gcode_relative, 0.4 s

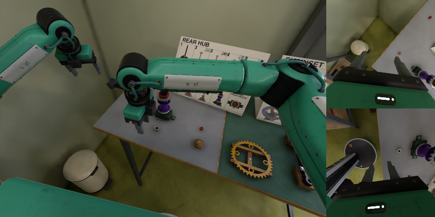R 411 145 160, 0 -1 -100, 99 -10 0, 40. L 583 436 223, 32 12 -94, 35 -94 0, 86. Base. Camera 133 20 561, 67 14 -73, 20 -98 0

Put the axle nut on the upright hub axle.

T1 G91 G1 X13.2 Y-3.3 Z-30.8 A0.3 B0.5 C42.0 S40.3
